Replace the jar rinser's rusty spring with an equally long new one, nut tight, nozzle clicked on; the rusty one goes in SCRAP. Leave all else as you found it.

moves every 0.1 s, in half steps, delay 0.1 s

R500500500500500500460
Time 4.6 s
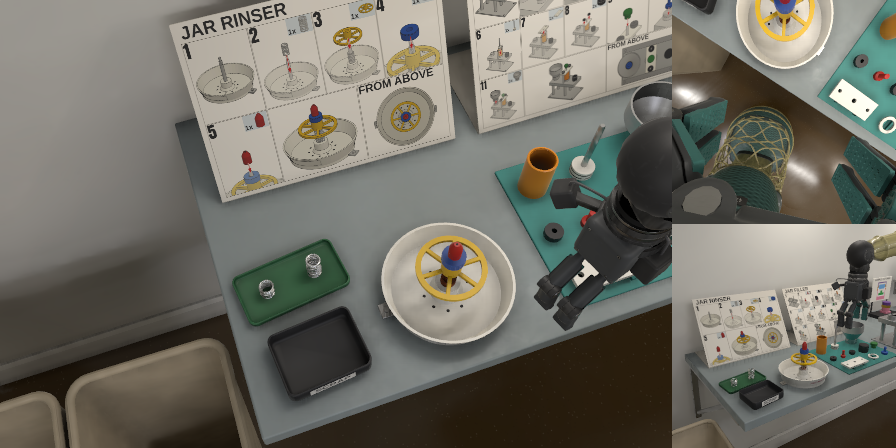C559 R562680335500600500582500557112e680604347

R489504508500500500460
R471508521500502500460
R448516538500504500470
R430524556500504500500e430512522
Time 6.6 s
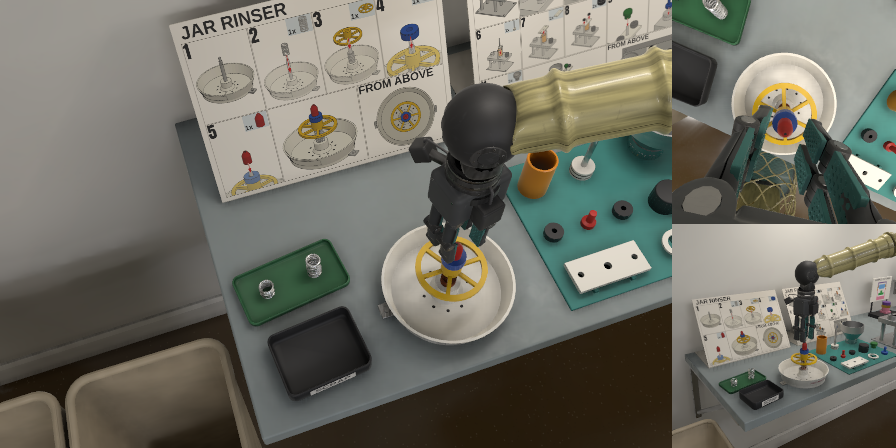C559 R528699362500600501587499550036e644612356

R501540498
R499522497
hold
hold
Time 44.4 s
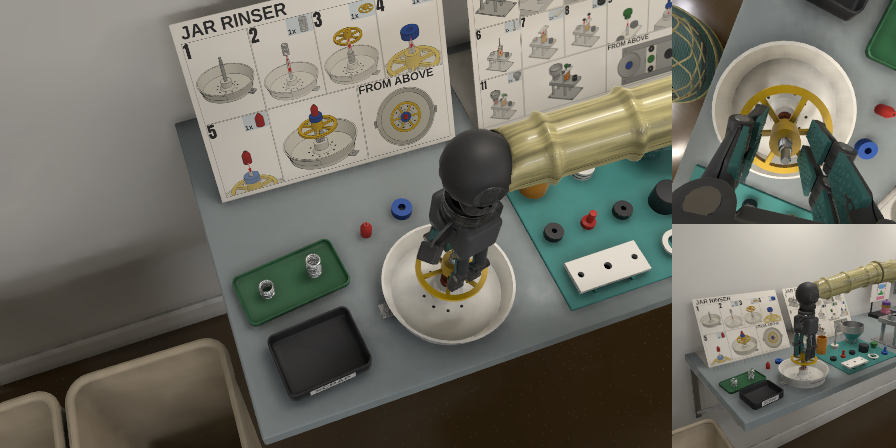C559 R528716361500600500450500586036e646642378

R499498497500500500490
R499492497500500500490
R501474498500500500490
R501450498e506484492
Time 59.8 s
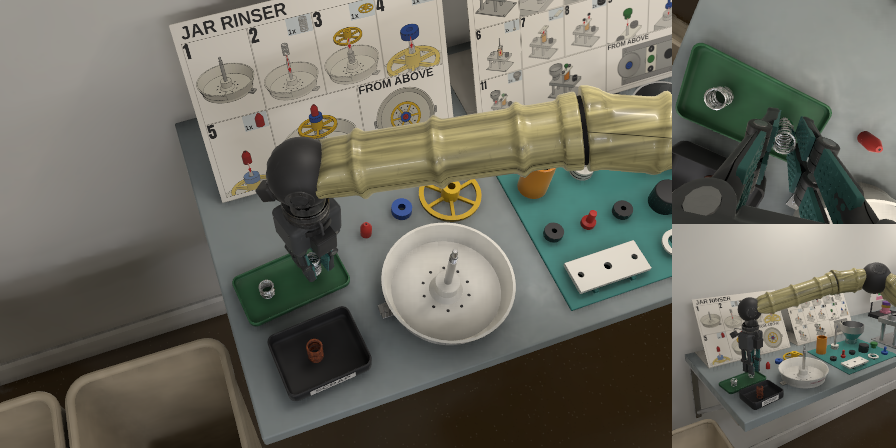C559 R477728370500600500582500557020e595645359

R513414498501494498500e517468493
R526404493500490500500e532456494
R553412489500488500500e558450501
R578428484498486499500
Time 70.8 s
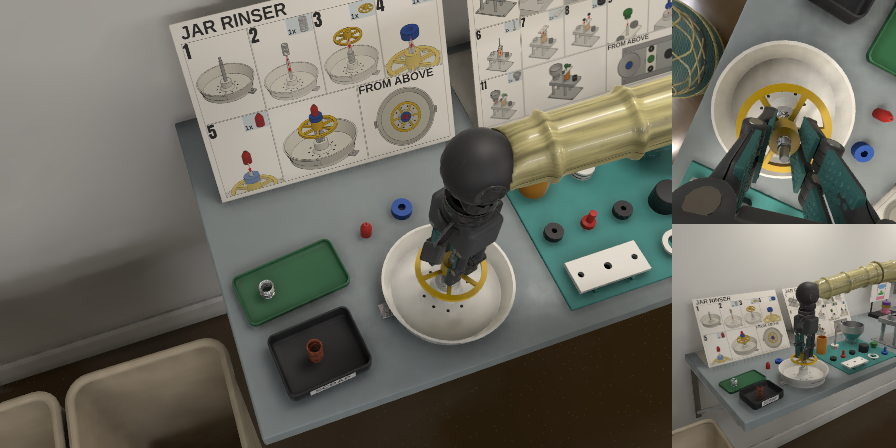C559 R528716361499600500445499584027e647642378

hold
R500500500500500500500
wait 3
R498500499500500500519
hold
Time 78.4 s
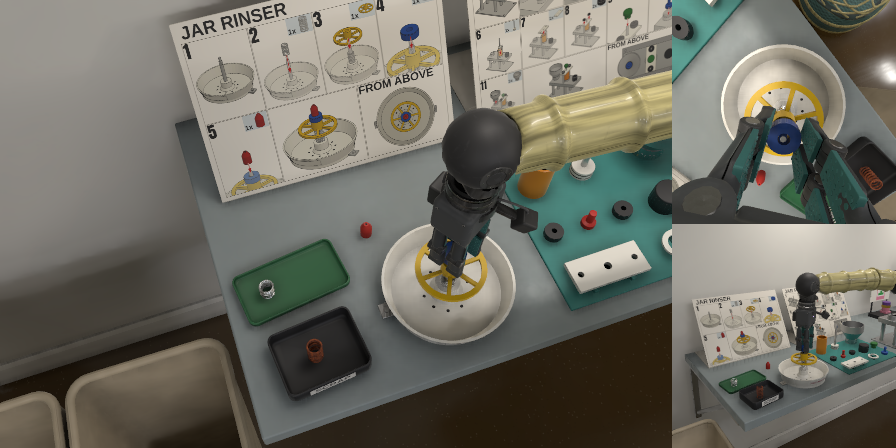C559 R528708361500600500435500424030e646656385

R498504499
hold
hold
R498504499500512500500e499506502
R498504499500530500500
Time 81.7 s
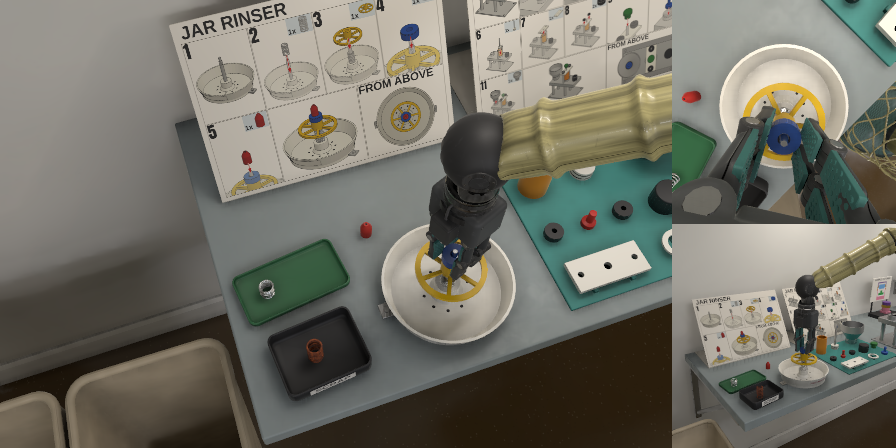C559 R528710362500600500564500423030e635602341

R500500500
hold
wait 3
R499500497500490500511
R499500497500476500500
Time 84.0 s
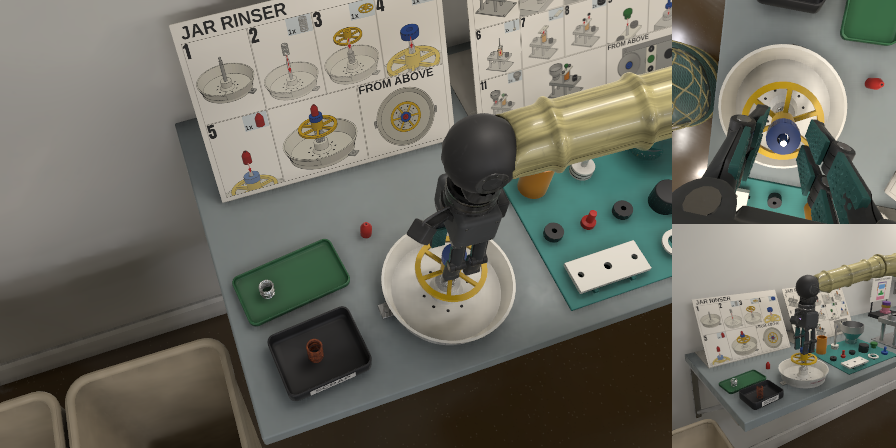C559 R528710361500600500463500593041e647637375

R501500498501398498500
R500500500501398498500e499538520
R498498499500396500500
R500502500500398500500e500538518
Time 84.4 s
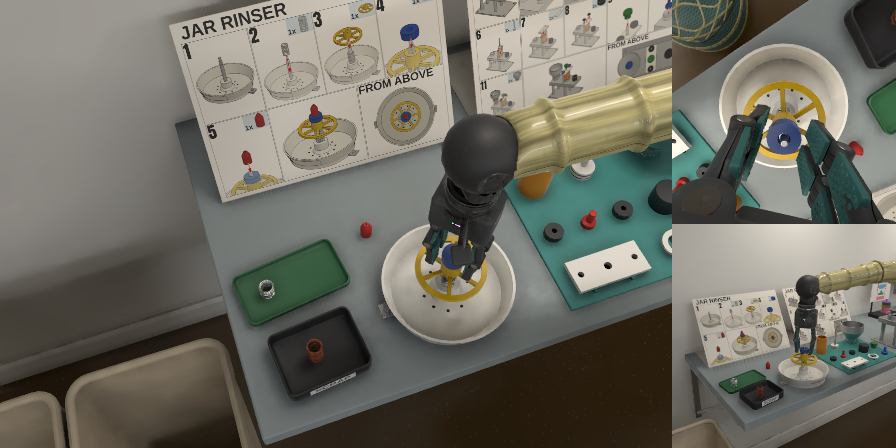C559 R528710361500600500408500539041e647645380

R500502500500398500500
R498500499500398500500e499534515
R499498497500402500500
R500500500501408498500e496530512
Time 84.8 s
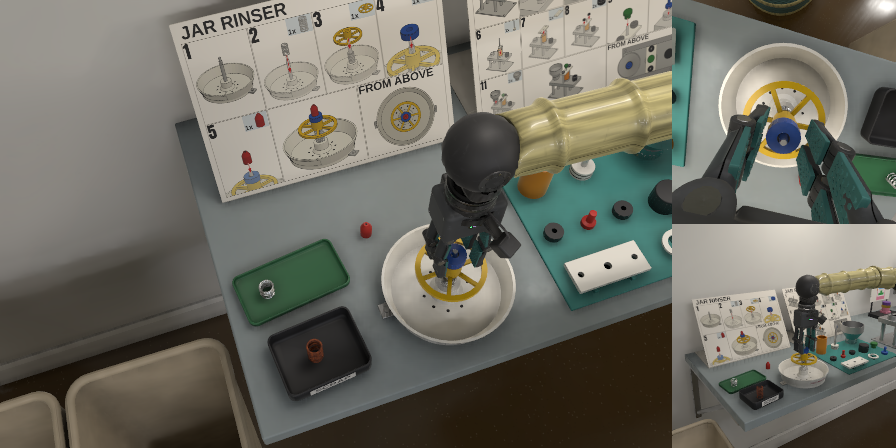C559 R528710361499600500408499462041e647653383

R500502500501436498500
R498500499500474500500
hold
hold
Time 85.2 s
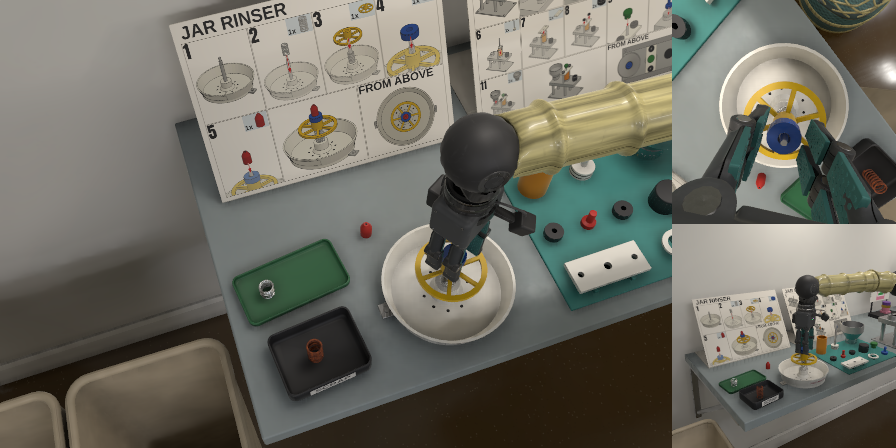C559 R528710361500600500435500424041e646657385

R500502500500502500484
R500500500500510500500
R500500500500522500500
R498500499500546500500e500488496
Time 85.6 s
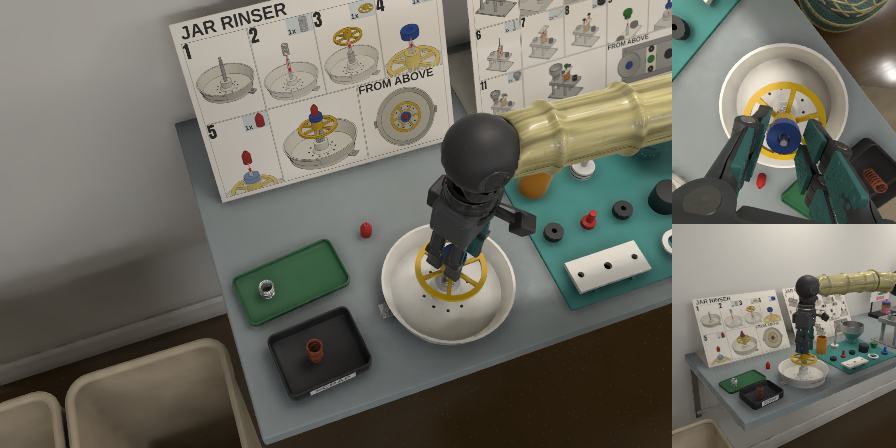C559 R528710362500600500433500426031e646657385

R498500499500570500500
R498500499500588500493e503474490
R498500499500600500504
R498500499499602502500e503468486
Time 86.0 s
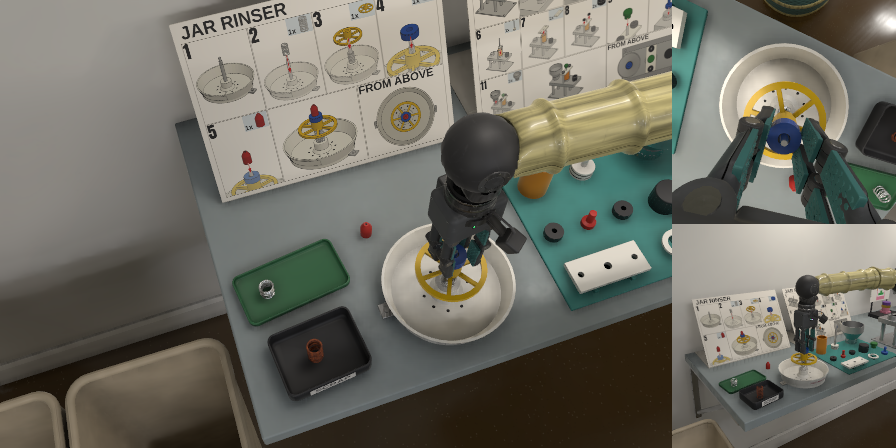C559 R528710362500600500406500467031e647653383

R499500497500602500500e503470486
R498500499500602500500
R498500499499604502500e502466483
R498500499502602501500
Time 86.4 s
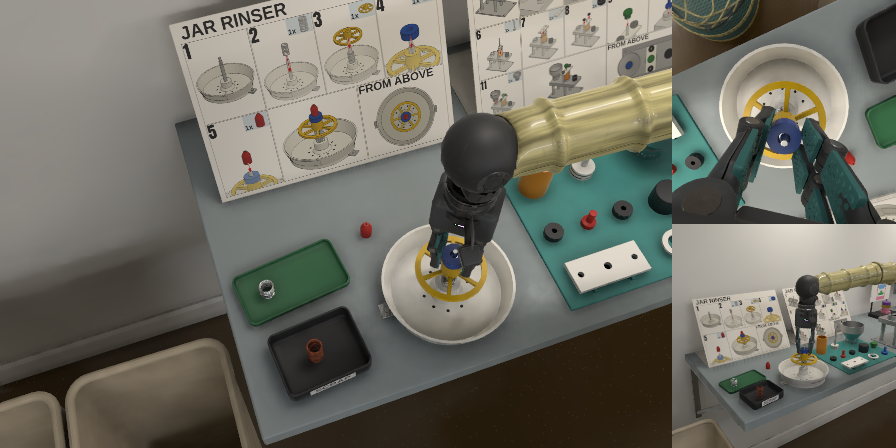C559 R528710362500600500410500544031e647645380

R498500499500602500500e499462479
R498500499500604500500e499464479
R498500499502606501500e497460476
R498500499502606501500
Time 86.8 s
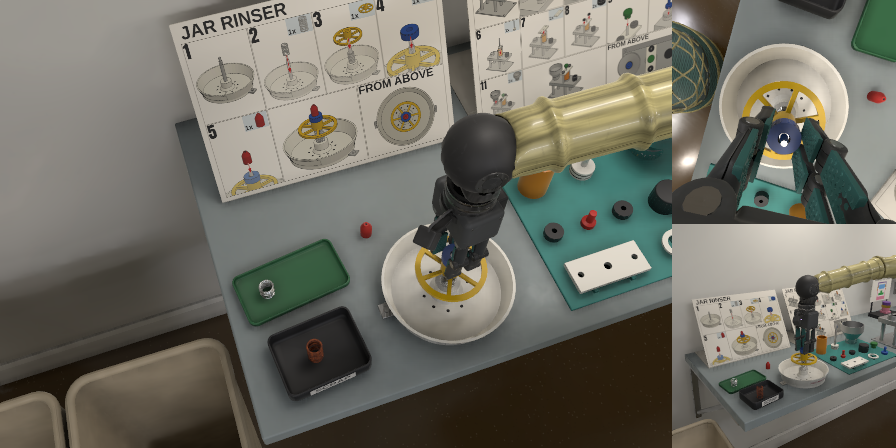C559 R528710361500600500469500595031e647637375

R498500499500608500500e493456469
R498500499500608500500
R498500499500606500500e491454466
R498500499500606500500e489456465
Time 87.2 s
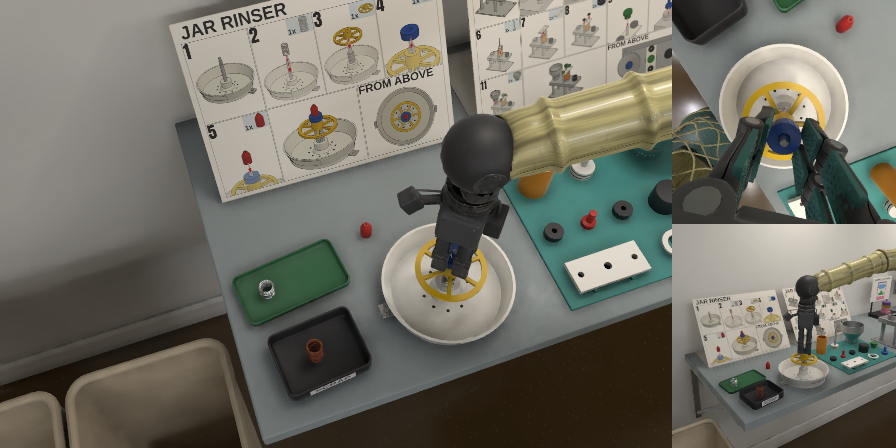C559 R528710361500600500549500587031e645627368

R498500499500608500500e487452460
R498500499500608500500e486452454
R498500499500608500500e482452452
R498500499502608501500e479450449
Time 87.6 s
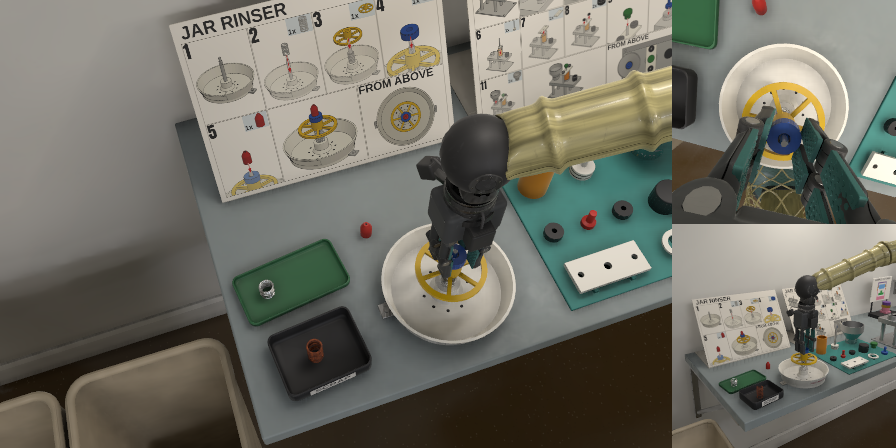C559 R528710361500600500597500523031e643616360

R498500499502608501500
R500500500500602500500e476454442
R498500499500592500500e478462448
R500500500500564500500
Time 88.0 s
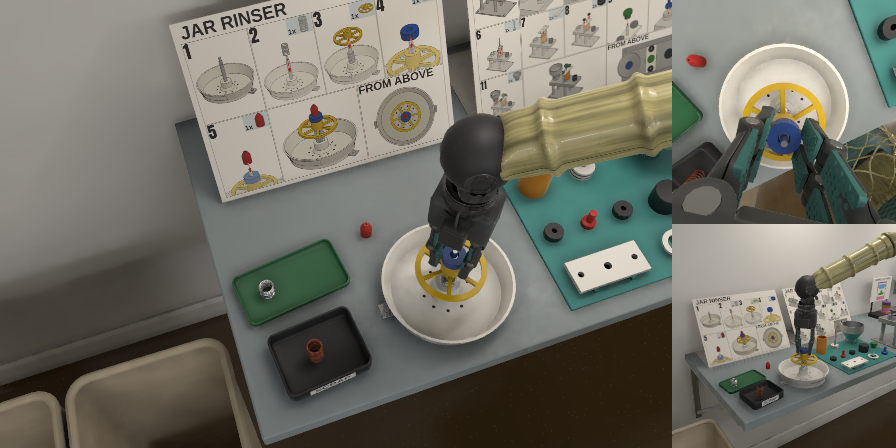C559 R528710361500600499583499445031e638606347

R500500500502526501500
hold
R500500500500500500500
hold
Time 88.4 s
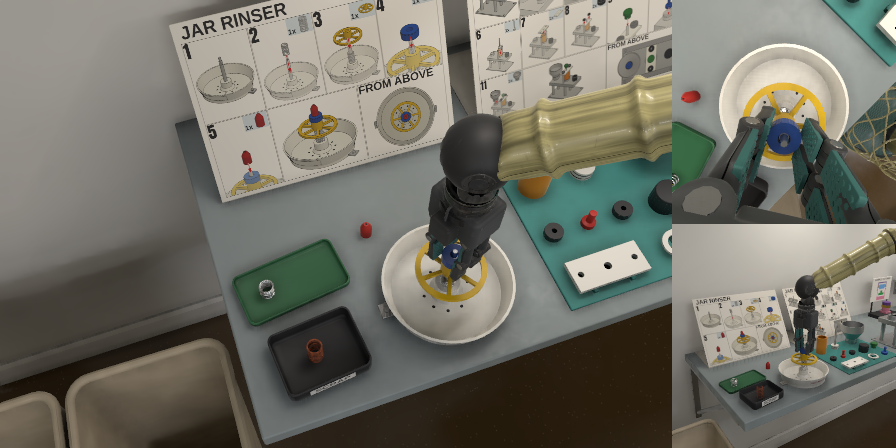C559 R528710361500600500564500423031e636602342

R498500499500500500511
R498500499500494500500
R501500498500486500500
R501498498500464500500e514516525
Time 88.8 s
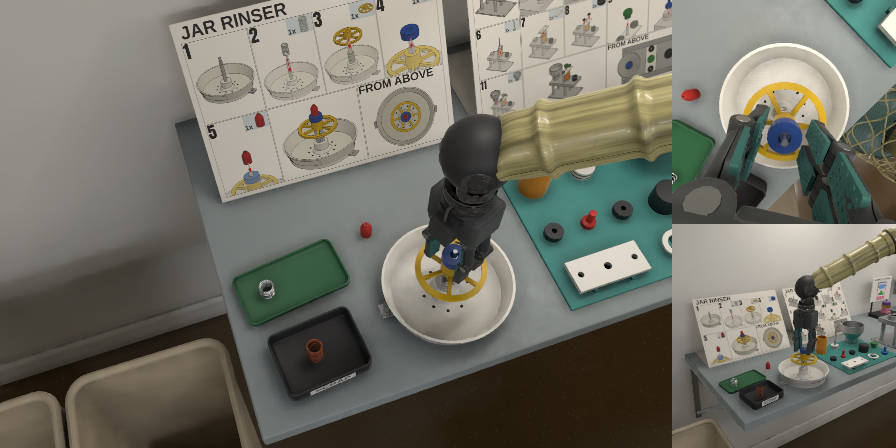C559 R528710361500600500567499425042e635602342

R500498500500438500500
R499502502500416500500e523538551
R500500500500402500500e525548556
R500500500500394500500e523550555
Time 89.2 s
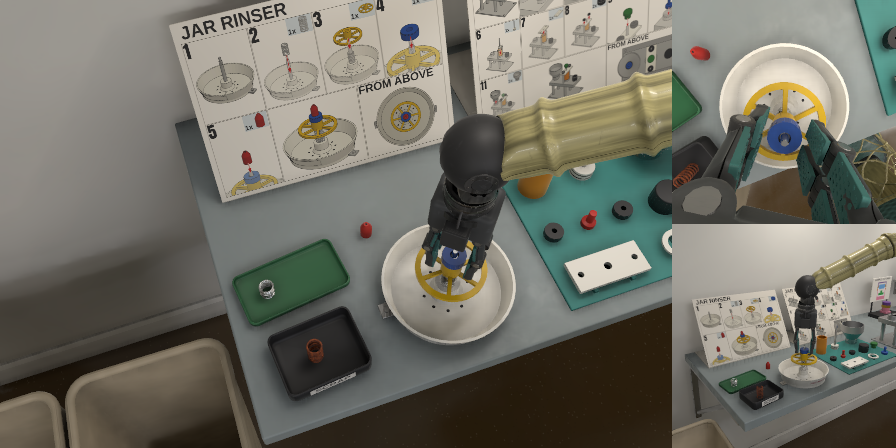C559 R528710361500600500595500469042e639608350

R500500500500394500500e520550553
R498500499501394498500e517550550
R500502500501394498500
R500502500500392500500e514548541
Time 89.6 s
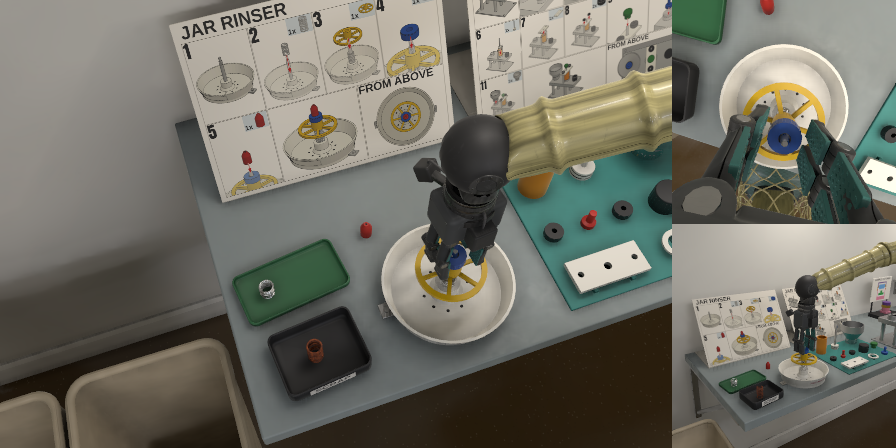C559 R528710361500600501587499549042e643619362

R499500497500392500500e513550540
R500500500500394500500
R500500500500392500500e507546533
R498500499500392500500e506548532
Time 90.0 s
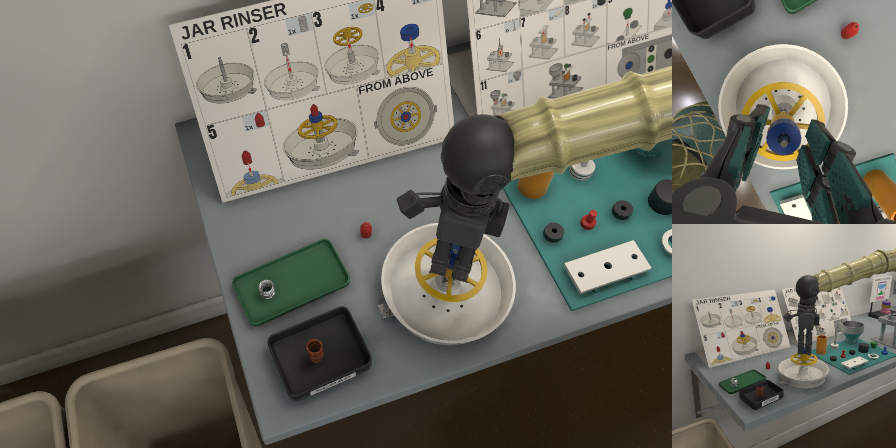C559 R528710361500600500523500597042e646629370

R500502500501392498500e503546529
R501500498501396498500
R499498497500398500500e502538522
R498500499500398500500
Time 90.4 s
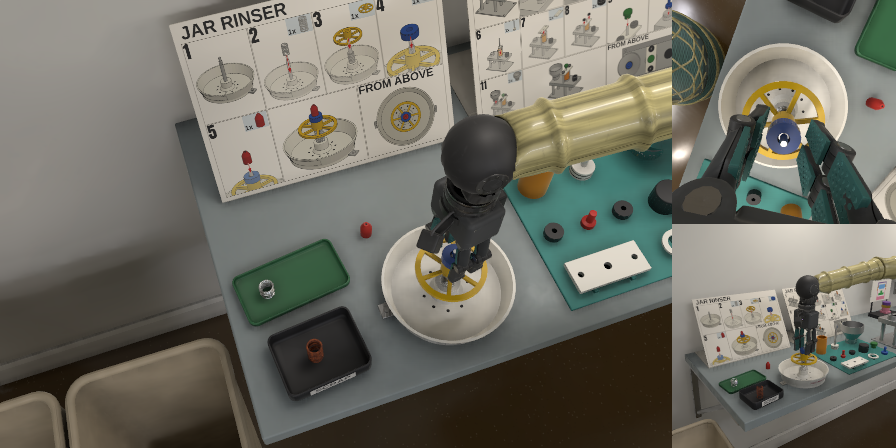C559 R528710361500600500444500583042e647639377

R499502502500398500500e499540520
R498500499500398500500
R501500498501398498500e497538519
R501500498501398498500
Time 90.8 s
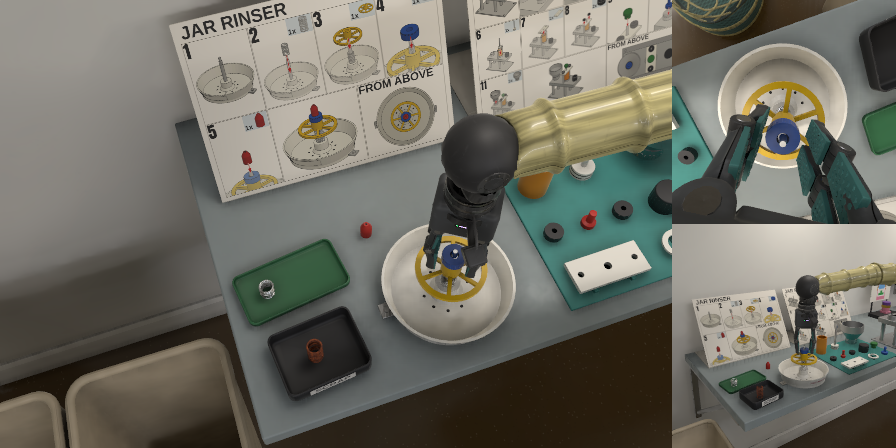C559 R528710361499600500402499518042e647647381

R500502500500398500500e497534514
R500500500500400500500
R500500500500406500500e496530512
R499500497500422500500
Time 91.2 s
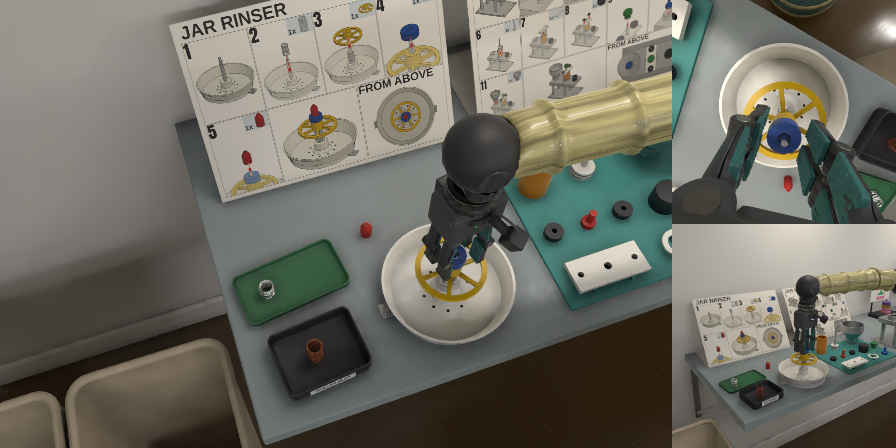C559 R528710362499600500417500444042e647654384

R498500499500458500500
hold
hold
hold
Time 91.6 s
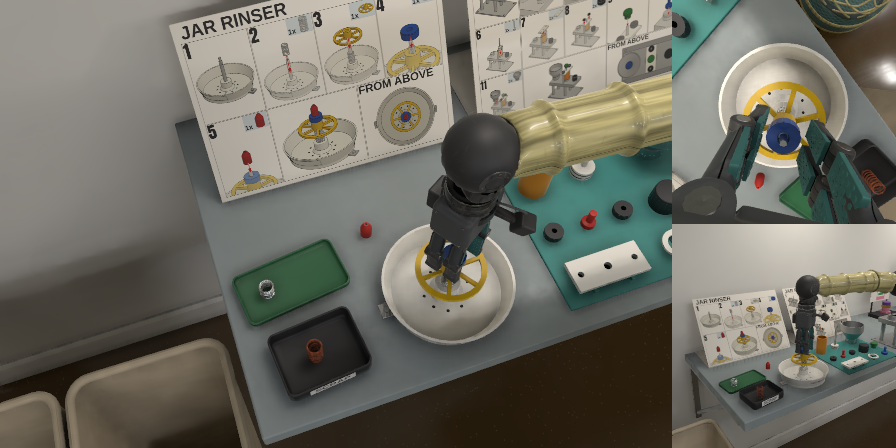C559 R528710361500600500436499423042e646657385

R500500500500510500484
R500500500500522500500e498498499
R499500497500546500500
R499500497500572500500e501484494
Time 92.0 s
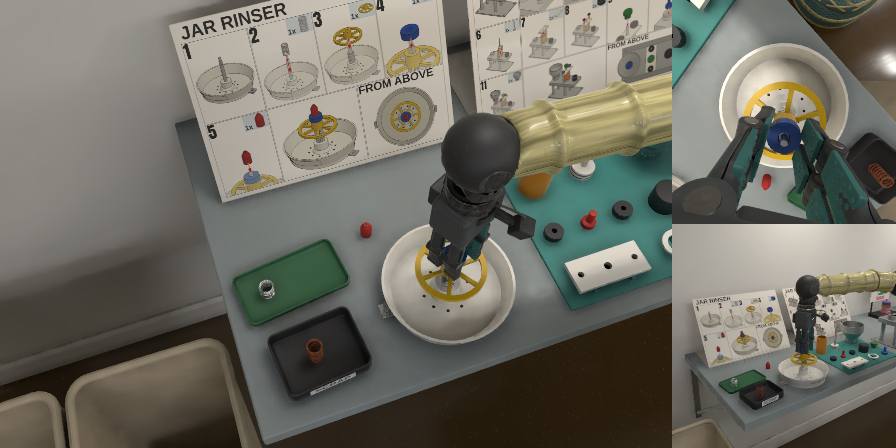C559 R528710362500600500426500432032e646657385

R498500499500590500500
R498500499500598500493e502470488
R498500499500602500504
R498500499500602500500e503466486
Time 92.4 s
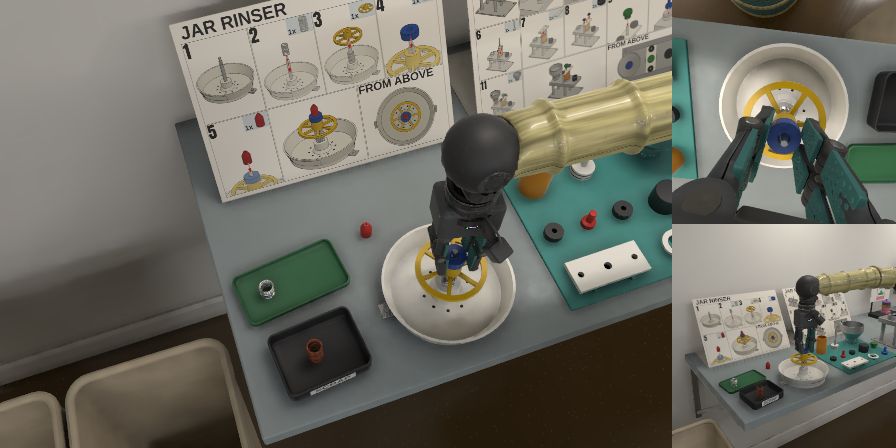C559 R528710362500600500400500496031e647652383

R498500499500602500500
R498500499499604502500e502466483
R498500499500602500500
R498500499500602500500e499464479
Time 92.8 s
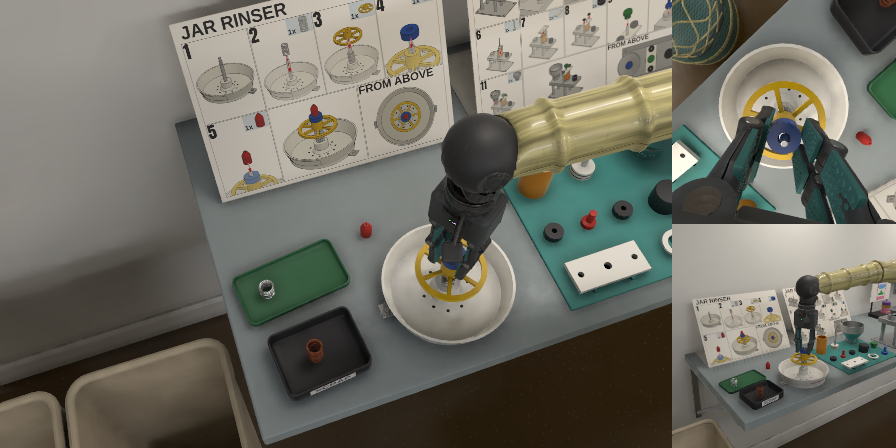C559 R528710362500600500427500568031e647644379

R498500499502604501500
R498500499502606501500e497460476
R498500499500608500500
R498500499500608500500e494456472
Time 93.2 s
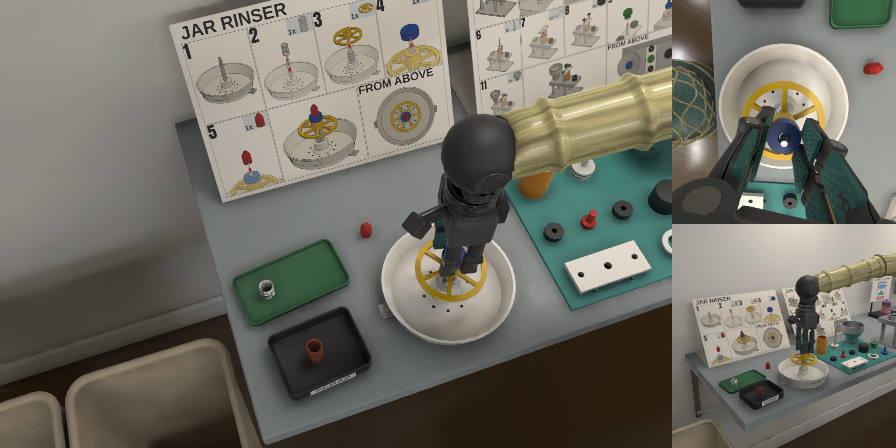C559 R528710361500600500499500600031e647635374

R498500499502606501500
R498500499502606501500e491454466
R498500499500608500500
R498500499500608500500e486452459
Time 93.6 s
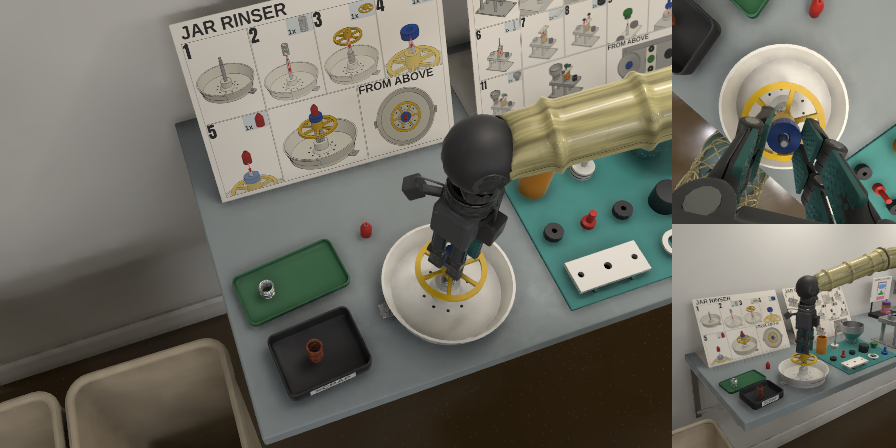C559 R528710361500600500573500569031e645625368

R498500499500608500500
R498500499500608500500e482452452
R498500499500608500500e480454451
R498500499500606500500e476452447
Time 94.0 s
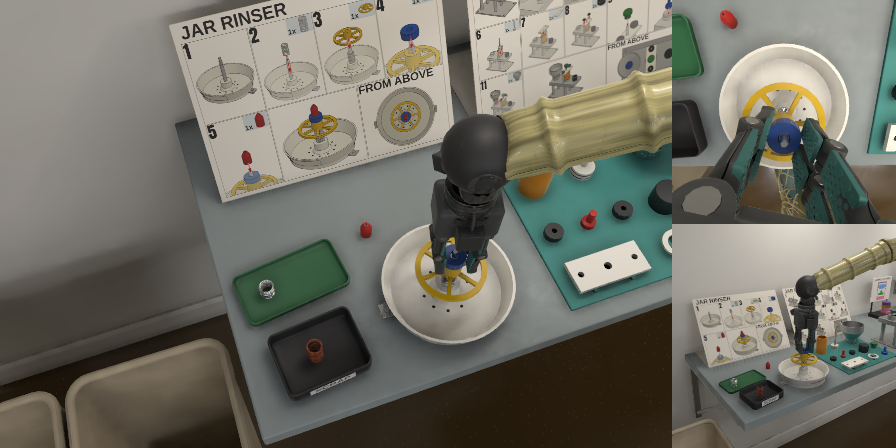C559 R528710361500600500600500492031e642615358

R498500499500602500500e475454444
R499500497501594498500e474460446
R499500497501564498500
R499500497501528498500
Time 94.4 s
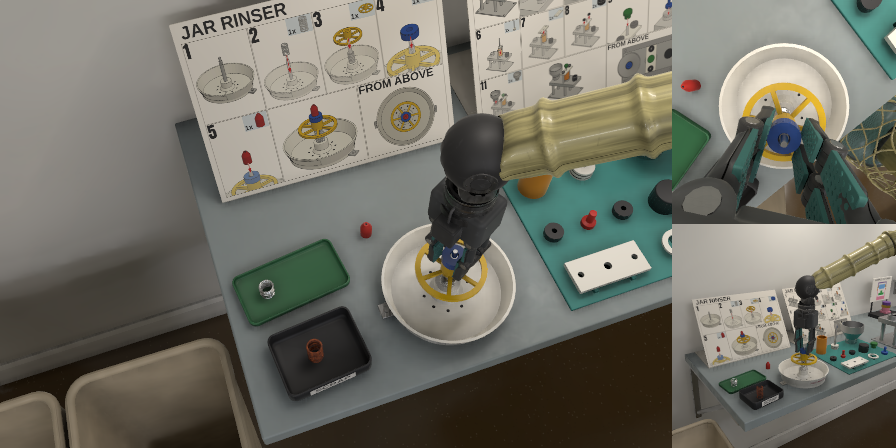C559 R528711361500600500569500427031e637605346

hold
hold
R501500498500488500511
R501500498500476500500
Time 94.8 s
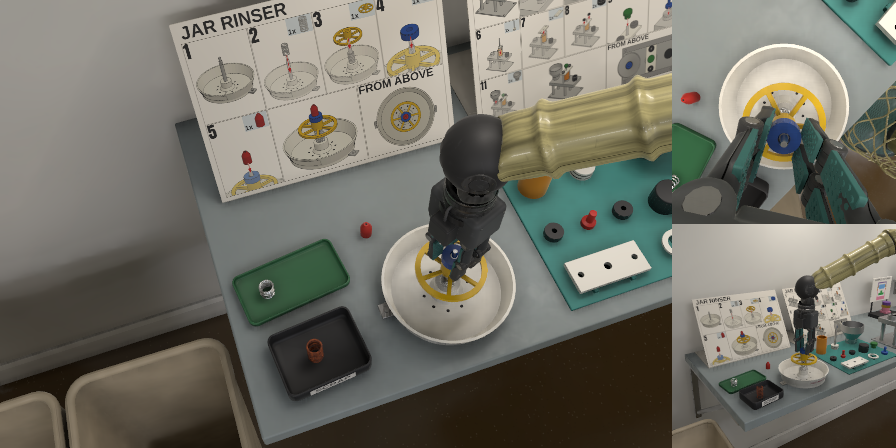C559 R528711361500600500564500423031e636603343

R500500500500452500500e513522532
R500500500500428500500e521534547
R499500502500410500500e524544553
R500500500501398498500
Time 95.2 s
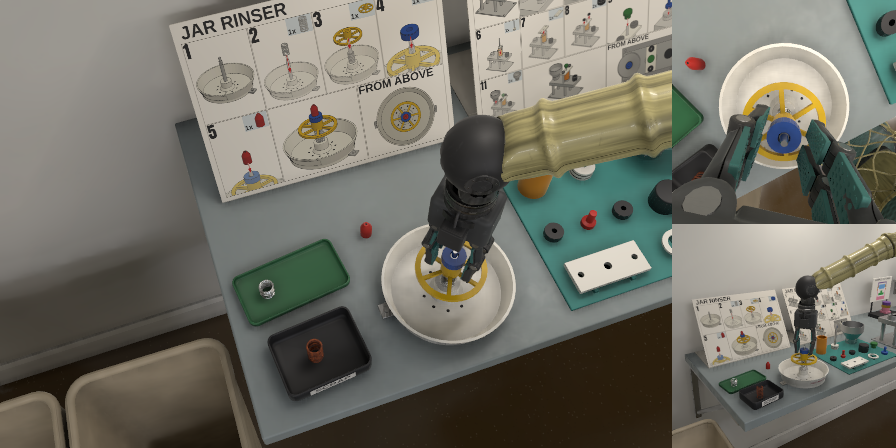C559 R528711361500600500591500458042e639607350

R498500499501394498500e520550553
R498500499500392500500
R500502500498392499500e518550548
R500500500500394500500e514552546
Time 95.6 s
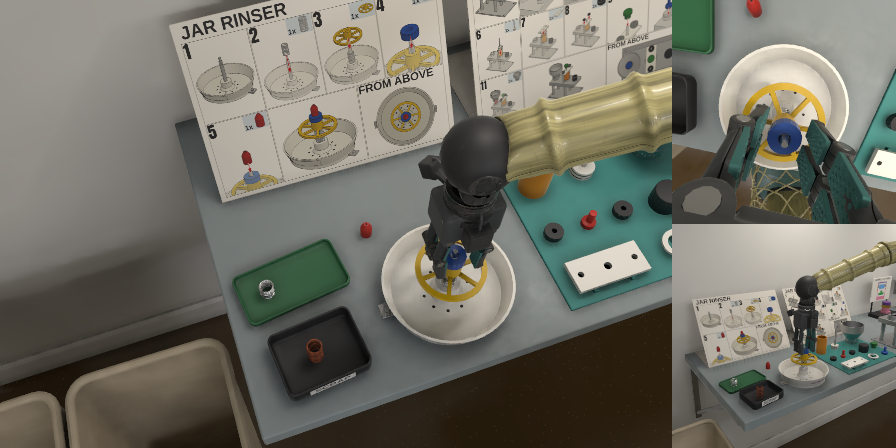C559 R528711361500600500592500538042e643618361

R500500500500394500500
R500500500500392500500e508546536
R499500497500392500500e507550535
R498502499501394498500
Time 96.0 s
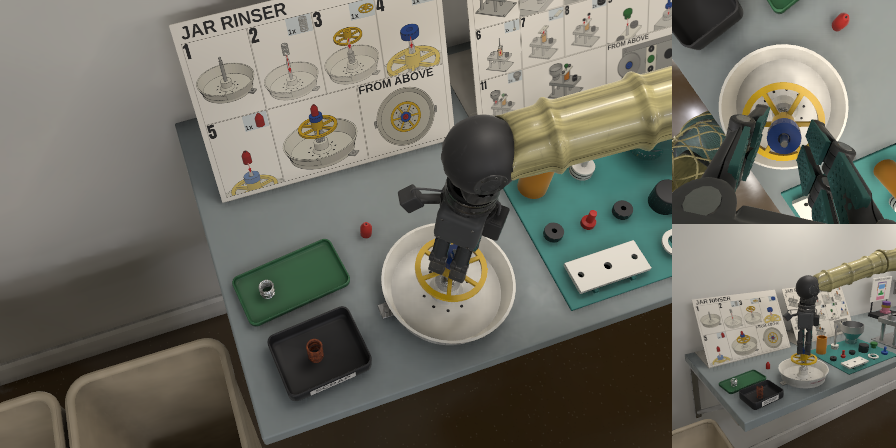C559 R528710361500600500534500594042e646629370

R500502500501396498500e504544527
R498500499500396500500
R500502500500398500500e503542524
R501500498500398500500
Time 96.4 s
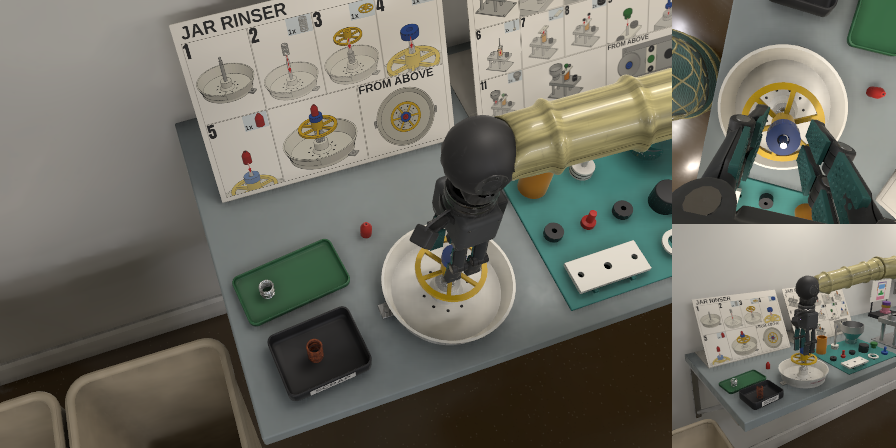C559 R528711361500600500464500593042e647638376

R500500500500398500500e501538521
R500500500501398498500
R500500500501398498500e498536517
R499498497500398500500
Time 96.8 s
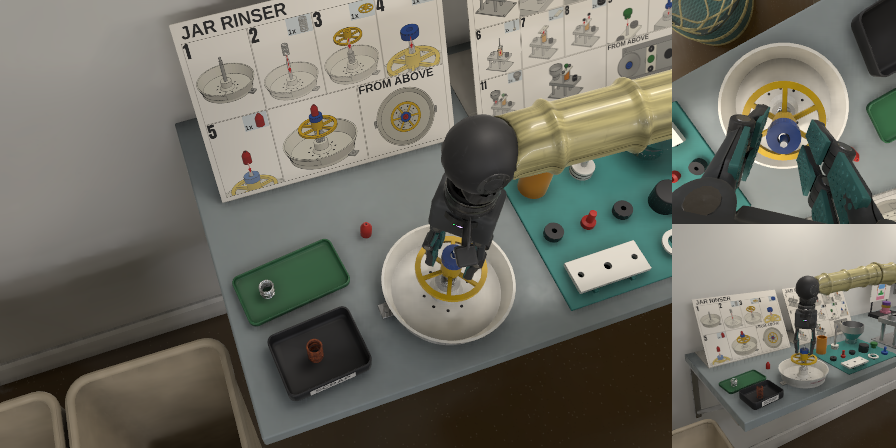C559 R528710362500600500405500531042e647646381

R500502500500398500500e499534515
R498500499500398500500e496536516
R498502499500402500500
R500502500500408500500e497528510
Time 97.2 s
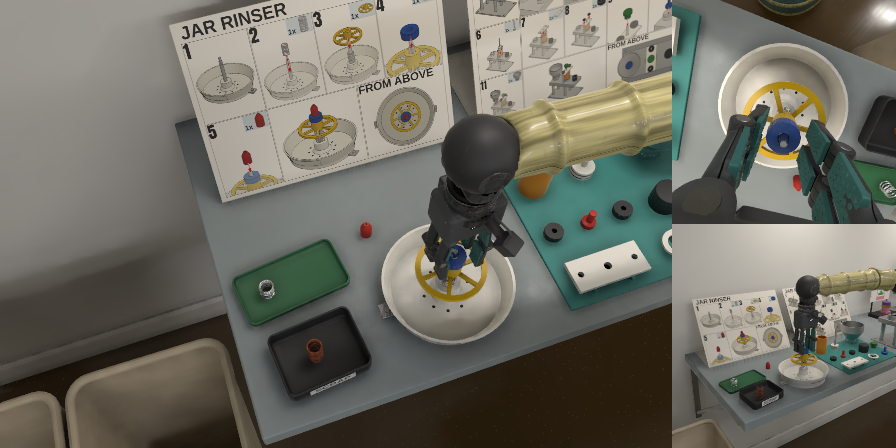C559 R528710361499600500407499463042e647654384

R501498498501432498500
R500500500501470498500
hold
R499500497500500500500
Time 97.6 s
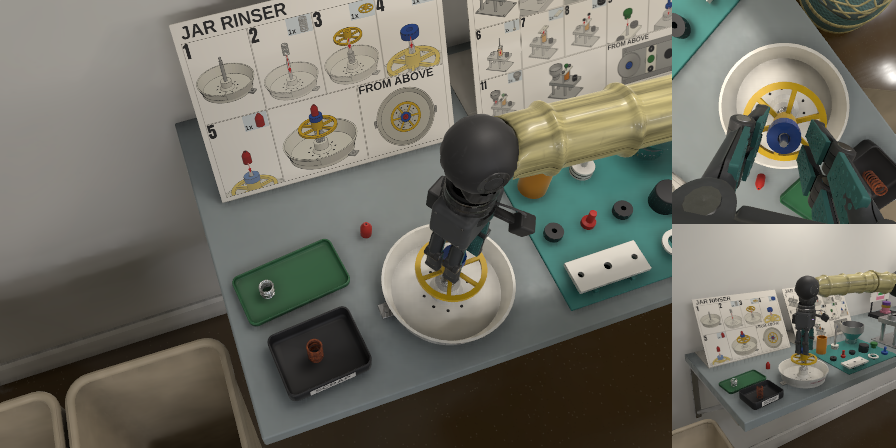C559 R528710361500600500436500423042e646658385

hold
hold
R500498500500510500484
R500498500500522500500e502500501
R500500500500544500500
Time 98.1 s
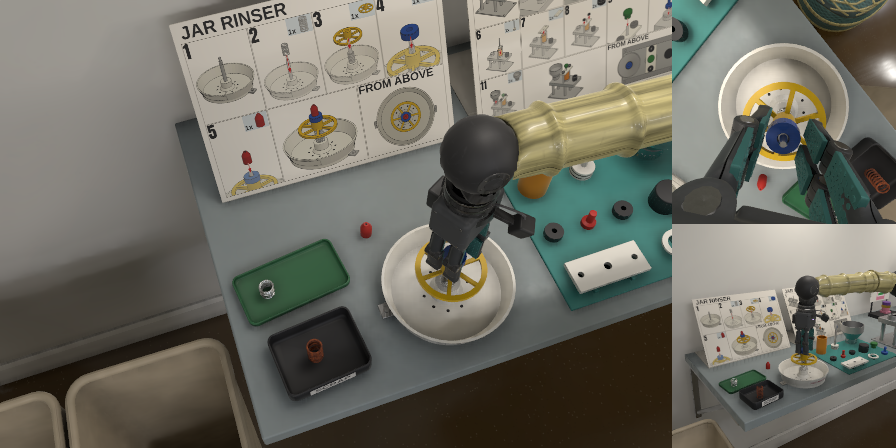C559 R528710361500600500431500427031e646658385

R498500499500568500500e504482493
R498500499499588502500
R498500499499600502493e504470488
R498500499500604500504e502470488
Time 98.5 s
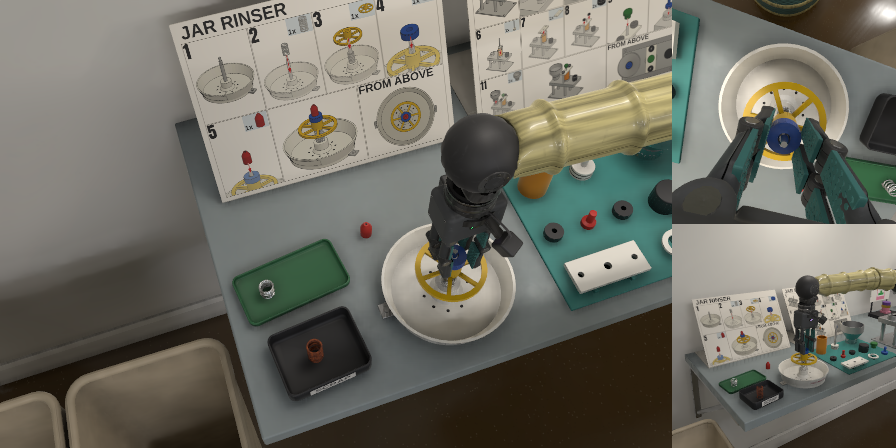C559 R528710361500600499406500466031e647654384

R498500499500604500500e503468486
R498500499500604500500e501466485
R498500499500604500500
R498500499500604500500e500464482
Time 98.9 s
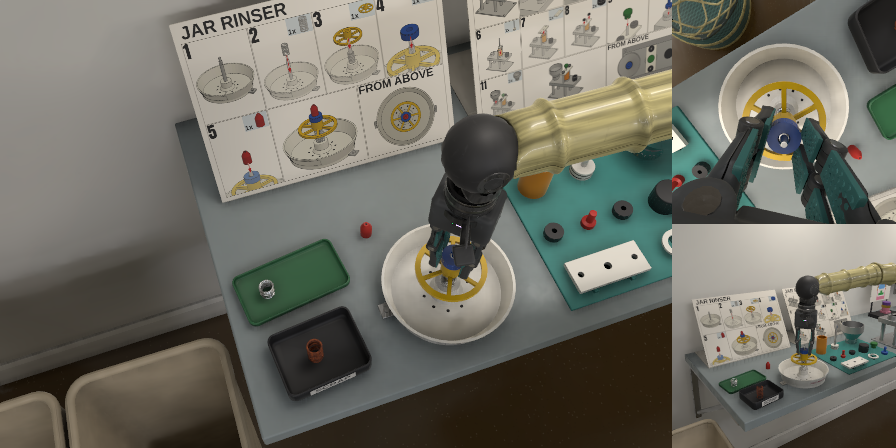C559 R528710361500600500410500544031e647647381

R498500499500604500500
R498500499500604500500e498462478
R498500499500604500500
R498500499500604500500e495460475
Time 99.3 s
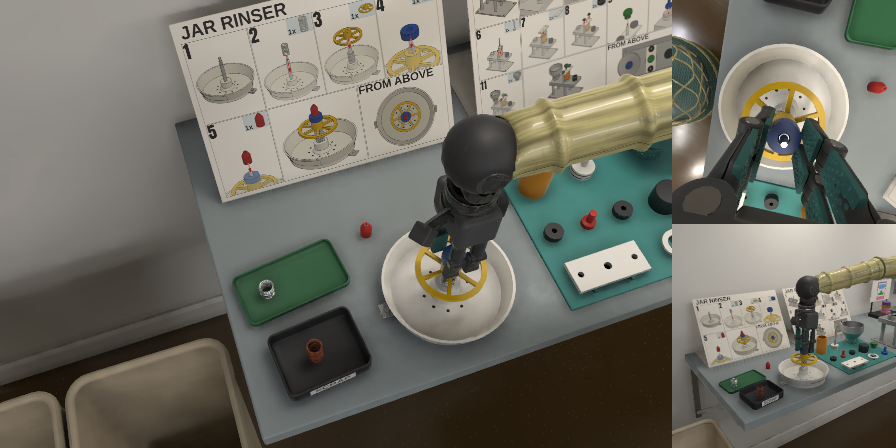C559 R528711361500600500479500598031e647638376

R498500499500604500500
R498500499500604500500e492458471
R498500499500604500500
R500500500500604500500e489456465
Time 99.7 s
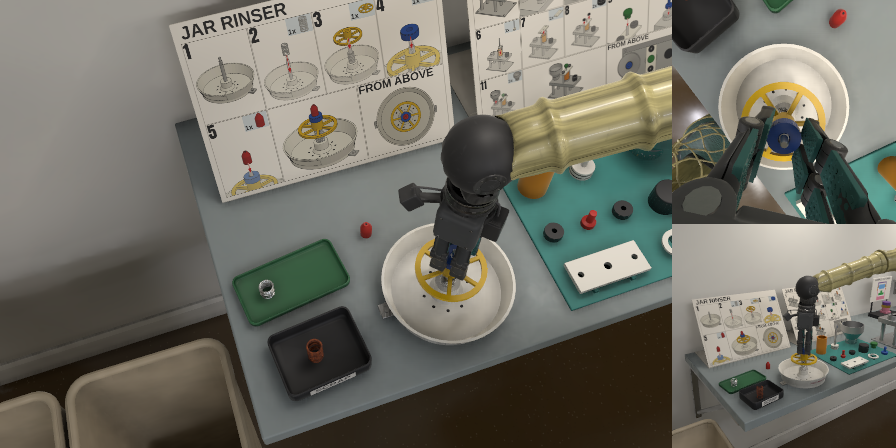C559 R528711361500600500556500583031e646629370

R500500500500604500500e489458465
R500500500500604500500e485456460
R498500499500604500500e483452455
R498500499501604498500e482452452
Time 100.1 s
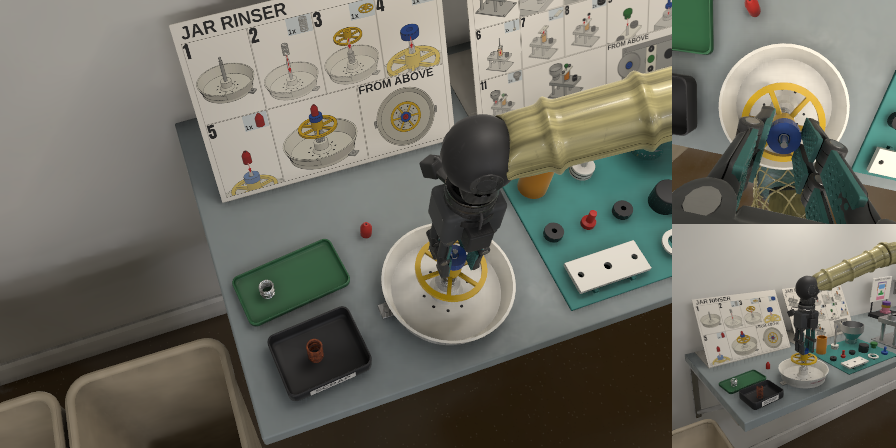C559 R528711361500600500599500517031e644619362

R500500500501604498500
R500500500500604500500e477452445
R500500500501602498500e474456446
R500500500501592498500
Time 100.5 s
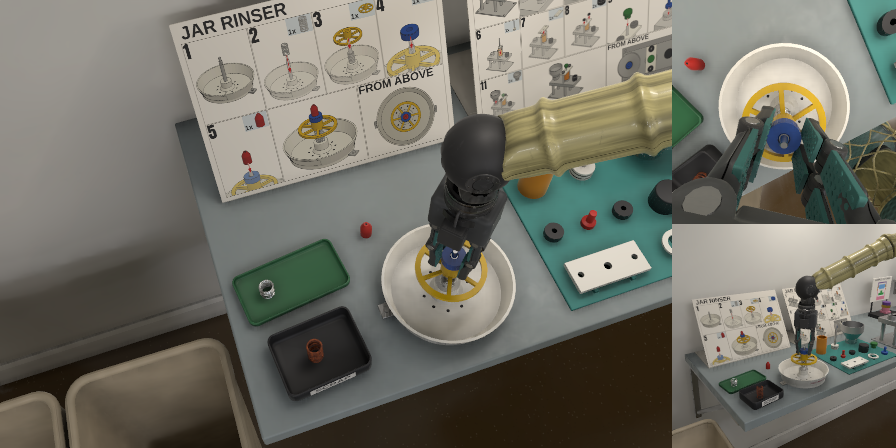C559 R528711362500600499581500442031e639609351

R498500499502578501500e478466452
R500500500502552501500
R500500500500528500500
R500500500500516500500
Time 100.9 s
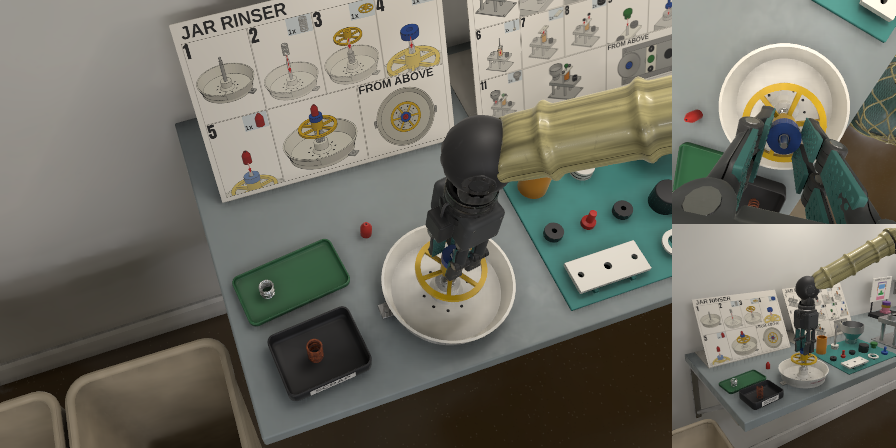C559 R528711362500600500545500410031e635602341

R500500500500514500500
R500500500500516500500
R500500500500516500500
hold
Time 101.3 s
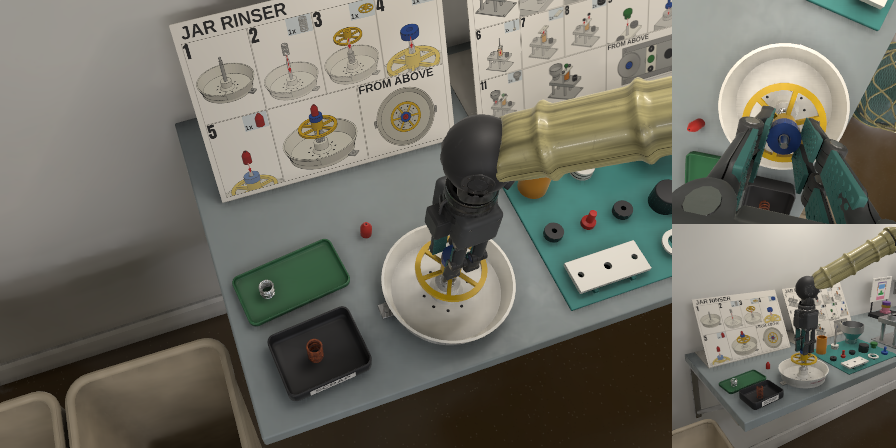C559 R528711362500600499535499406031e634600339

hold
R500500500501504498515
hold
R499498497500502500500
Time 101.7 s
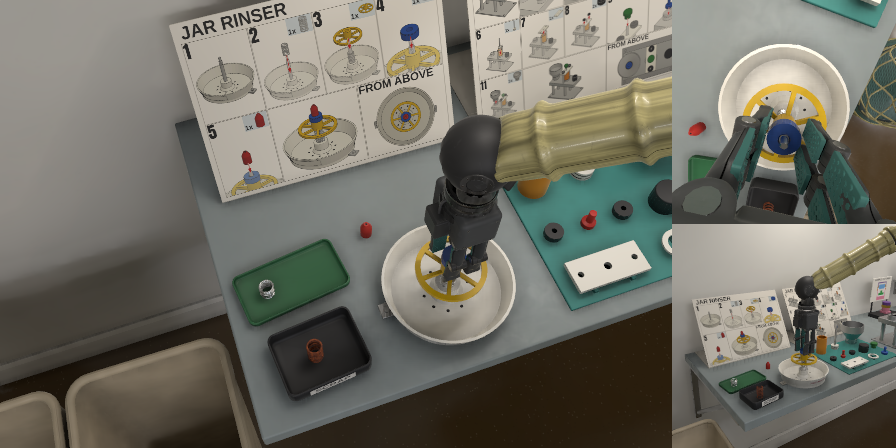C559 R528711362501600500533500405044e633600338

hold
R500494500
R500470500e513496498
R497444501500498500500e521492495
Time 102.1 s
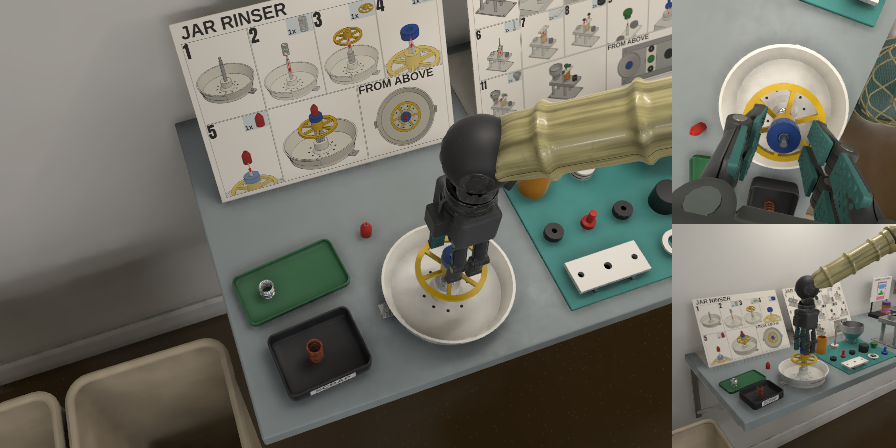C559 R528710362501600500532499405046e633600338

R491442509500484500497e513500505
R478460520500470500500e499514520
R461494536500466500500e477532535
R448518547500464500500e457546543
